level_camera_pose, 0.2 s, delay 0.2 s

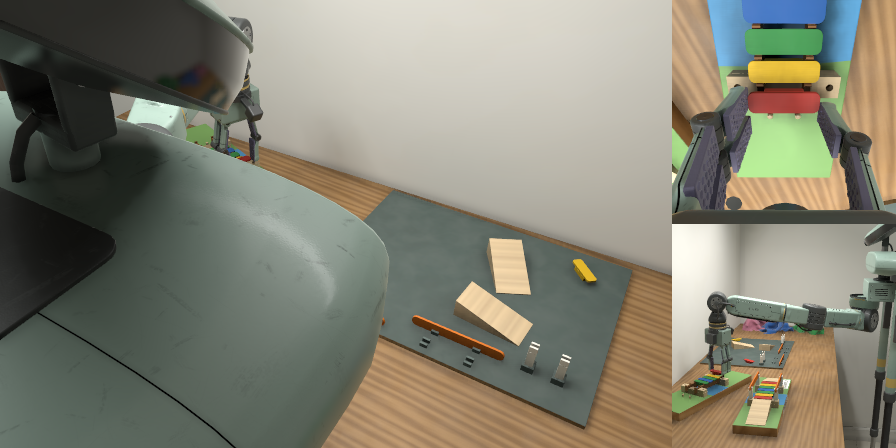R -182 607 1038, 0 100 0, 79 0 62, 57. Base. Camera 693, 1 60 80, 100 -2 0
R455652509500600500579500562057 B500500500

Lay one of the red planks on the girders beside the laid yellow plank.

R455655509500600500578500562048
